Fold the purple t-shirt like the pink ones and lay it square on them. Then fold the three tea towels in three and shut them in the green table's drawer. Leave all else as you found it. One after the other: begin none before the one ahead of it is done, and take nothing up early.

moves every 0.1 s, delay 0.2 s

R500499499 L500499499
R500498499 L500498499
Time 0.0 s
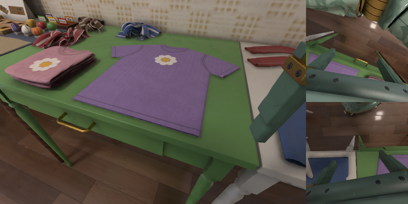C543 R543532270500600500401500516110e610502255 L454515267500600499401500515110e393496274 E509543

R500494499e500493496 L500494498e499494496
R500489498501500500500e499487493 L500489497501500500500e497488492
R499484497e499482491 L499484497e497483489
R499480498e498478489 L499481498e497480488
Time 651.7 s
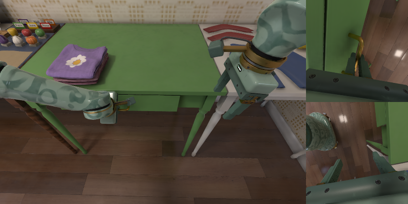C550 R546573311488599505500495600080e618515275 L461624341501585553500553415010e405534294 E500550

hold
L498498506
L498497508503499500500
L498497510
L498497510503499500500
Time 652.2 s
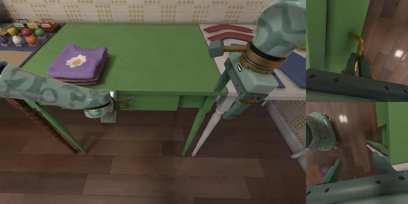C550 R546573311488599505500495600080e618515275 L461624342501585553500553415010e405534295 E500550

L498497509
L498496509503499500500
L498496510
L498496510503499500500
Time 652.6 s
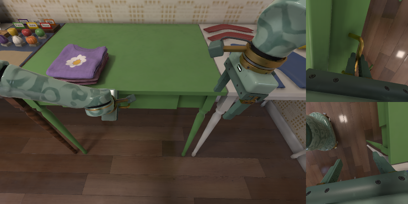C550 R546573311488599505500495600080e618515275 L461624344501584555499555416010e406534295 E500550

hold
hold
hold
L498497503
L498498501501498500507
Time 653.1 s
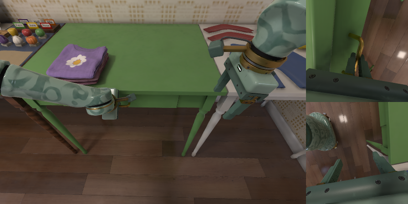C550 R546573311488599505500495600080e618515275 L461624346501583556499556417010e406535295 E500550

hold
L499498500500499500513
hold
L500500499
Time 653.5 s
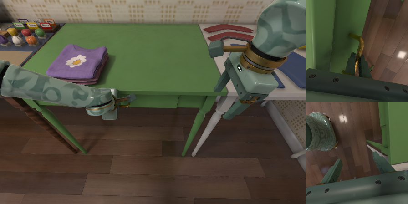C550 R546573311488599505500495600080e618515275 L461624345501583556500556417010e406535295 E500550

hold
hold
L500498498
R500499499500500500504 L500495497
L499492495
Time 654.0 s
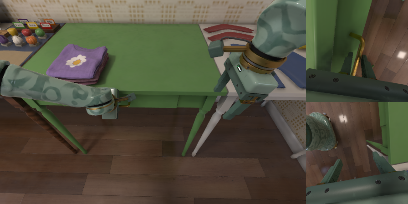C550 R546573311488599505500495600080e618515275 L461624346500583556500556417023e406535295 E500550

R500499499500500500504 L499489493
L500487491499500501500
L500486490
L500485489e497486497
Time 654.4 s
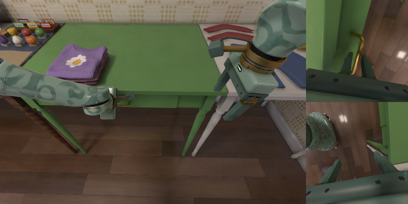C550 R546573311488599505500495600085e618515275 L461620343500583556500556417023e405532294 E500550

R500500500500500500506 L500483487499500500504e496484496
L499480485497500500500e493482494
R500500499500500500505 L498477483494500500511
L496473480491500500500
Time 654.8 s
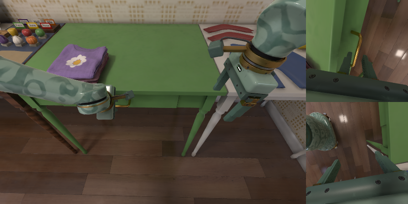C550 R546573311488599505500495600091e618516275 L461613338500584554500554416027e404527293 E500550

R500499499500500500504 L494469476489500500512
L494468475488500500500
R500499500500500500503 L493469475488500500516
L492471476488500500500
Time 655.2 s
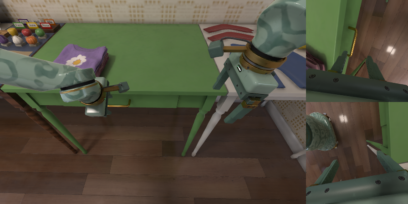C550 R546573311487599505500495600101e618516275 L459601329500591542500542409050e399517288 E500550

R500499499500500500503 L490471477488500499520
L488472478488501498500
R499499499500500500504 L487473478488501496524
L486474479488501495500
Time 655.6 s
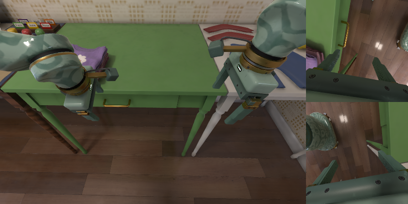C550 R546573311487599505500495600107e618516275 L455588319502597526501526403086e393509280 E500550

L485475480488501495500
L490484488492500497500e490496486
L497495496497500499500
R501500500
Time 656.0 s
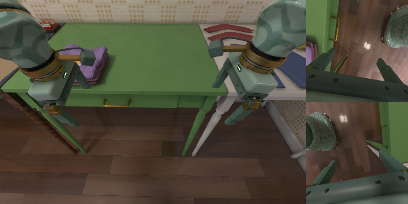C550 R546573311487599505500495600110e618516275 L450578311508599511500511401110e384507270 E500550

hold
hold
hold
hold
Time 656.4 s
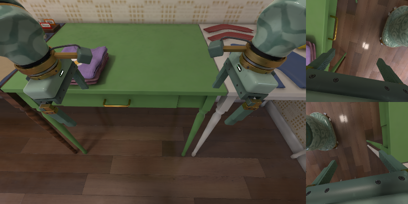C550 R546573311487599505500495600110e618516275 L449577310509599509501509400110e384506269 E500550

hold
hold
L500499499
hold
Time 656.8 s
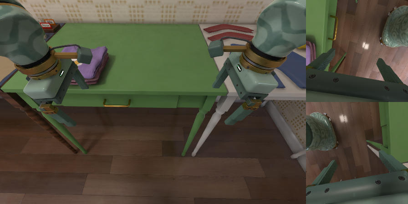C550 R546573311487599505500495600110e618516275 L449577310509599509501509400110e384506269 E500550

hold
hold
hold
hold
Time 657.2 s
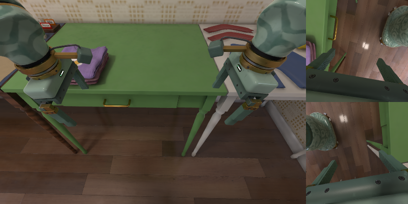C550 R546573311487599505500495600110e618516275 L449577310509599509501509400110e384507269 E500550

done
